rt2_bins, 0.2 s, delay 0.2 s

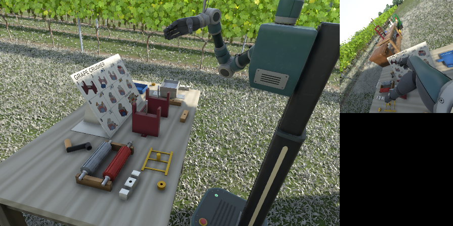R 453 28 1213, -19 91 -36, 98 16 -12, 96, tips 15 -12 123, 21 106 124, 4 106 125, -13 107 122, -28 104 102. Base. Camera -3 863 1325, 42 -77 -48, -85 -52 8

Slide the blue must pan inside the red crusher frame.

0 134 119 110 103 111 148 0 128 128 128 128 128 128 128 128 128 128 128 128 128 128 128 128 128 128
